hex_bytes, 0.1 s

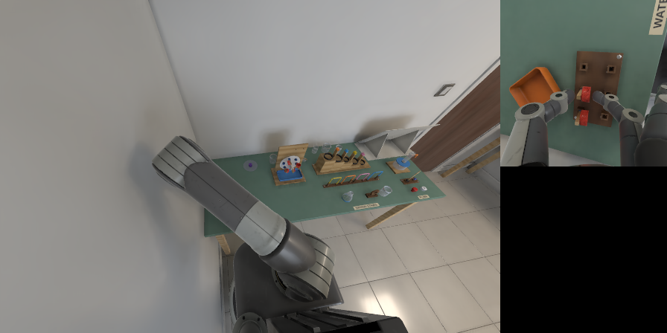R -85 943 437, 14 96 24, 18 21 -96, 31, tips 0 -28 176, 30 125 157, 0 26 178, -30 125 157. Base. Camera 998, 0 79 62, 100 0 0

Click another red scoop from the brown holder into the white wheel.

7FE80280F800800800CD980081C7FF8008008008007E2802800800800800800800
